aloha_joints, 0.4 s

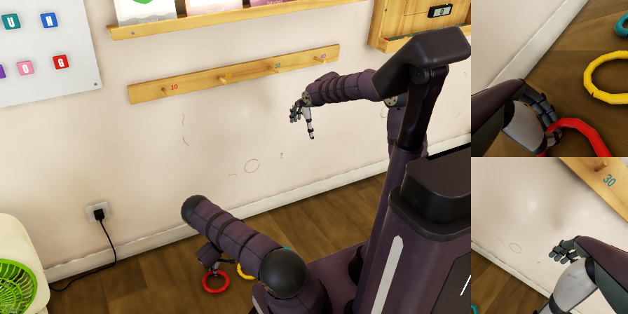R joints -47 24 -45 104 -14 24 14, 640 -219 597, 0 0 -100, 100 0 0, 114, tips 15 -24 137, 21 109 141, 4 109 141, -13 110 136, -28 111 118. L joints 19 85 7 82 -7 -19 -44, 598 179 15, 0 0 -100, -91 42 0, 10, tips 15 -27 140, 21 -52 141, 4 -52 141, -12 -46 136, -27 -49 121. Torso joints 53. Camera -479 554 1442, 74 -33 -59, -41 -91 -1
[0.328, 1.490, 0.114, 1.428, -0.121, -0.338, -0.770, 0.09, 0.015, -0.027, 0.140, 0.021, -0.052, 0.141, 0.004, -0.052, 0.141, -0.012, -0.046, 0.136, -0.027, -0.049, 0.121, -0.816, 0.415, -0.781, 1.812, -0.237, 0.416, 0.242, 1.00, 0.015, -0.024, 0.137, 0.021, 0.109, 0.141, 0.004, 0.109, 0.141, -0.013, 0.110, 0.136, -0.028, 0.111, 0.118, 0.053]

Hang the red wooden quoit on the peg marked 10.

[0.314, 1.416, 0.115, 1.514, -0.111, -0.368, -0.780, 0.00, 0.017, -0.047, 0.134, 0.020, -0.042, 0.137, 0.004, -0.045, 0.138, -0.012, -0.046, 0.136, -0.027, -0.049, 0.121, -0.817, 0.415, -0.781, 1.813, -0.237, 0.416, 0.242, 1.00, 0.015, -0.024, 0.137, 0.021, 0.109, 0.141, 0.004, 0.109, 0.141, -0.013, 0.110, 0.136, -0.028, 0.111, 0.118, 0.053]
